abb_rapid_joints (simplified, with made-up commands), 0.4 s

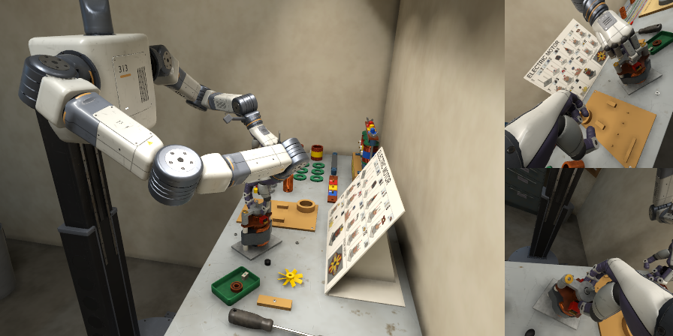R joints 60 11 -75 67 99 -89 -94, 465 25 137, -5 1 -100, -83 56 4, 33, tips 14 22 124, 23 71 126, 7 69 125, -10 43 56, -22 42 51. L joints 5 60 -22 126 48 -60 14, 438 250 178, 0 0 -100, -87 50 0, 10, tips 17 -29 106, 17 -65 108, 6 -44 74, -10 -40 66, -22 -39 60. Torso joints 905. Base. Camera 668 -846 644, -22 89 -39, 97 24 -1
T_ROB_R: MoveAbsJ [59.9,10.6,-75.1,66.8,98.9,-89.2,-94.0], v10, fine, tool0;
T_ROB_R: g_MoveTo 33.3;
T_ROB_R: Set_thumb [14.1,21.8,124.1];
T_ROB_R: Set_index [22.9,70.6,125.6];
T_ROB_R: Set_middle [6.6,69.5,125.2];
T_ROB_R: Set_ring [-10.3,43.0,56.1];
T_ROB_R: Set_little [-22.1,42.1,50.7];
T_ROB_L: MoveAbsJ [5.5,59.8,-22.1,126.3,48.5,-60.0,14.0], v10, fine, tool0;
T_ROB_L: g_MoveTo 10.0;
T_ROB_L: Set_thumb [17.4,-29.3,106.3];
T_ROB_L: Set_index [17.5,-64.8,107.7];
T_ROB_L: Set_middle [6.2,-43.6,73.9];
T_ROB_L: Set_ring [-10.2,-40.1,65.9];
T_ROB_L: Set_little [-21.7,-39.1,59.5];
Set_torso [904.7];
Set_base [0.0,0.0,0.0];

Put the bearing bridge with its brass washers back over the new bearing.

T_ROB_R: MoveAbsJ [59.5,10.6,-75.3,66.5,98.6,-88.9,-94.3], v20, fine, tool0;
T_ROB_R: g_MoveTo 18.5;
T_ROB_R: Set_thumb [16.2,43.7,118.2];
T_ROB_R: Set_index [21.3,57.5,122.4];
T_ROB_R: Set_middle [6.1,59.8,122.1];
T_ROB_R: Set_ring [-10.5,43.3,56.1];
T_ROB_R: Set_little [-21.6,41.7,51.0];
T_ROB_L: MoveAbsJ [5.4,59.8,-22.1,126.3,48.4,-60.0,14.1], v10, fine, tool0;
T_ROB_L: g_MoveTo 10.6;
T_ROB_L: Set_thumb [17.2,-29.8,106.4];
T_ROB_L: Set_index [17.1,-64.8,107.7];
T_ROB_L: Set_middle [6.1,-43.9,73.9];
T_ROB_L: Set_little [-21.7,-39.6,59.3];
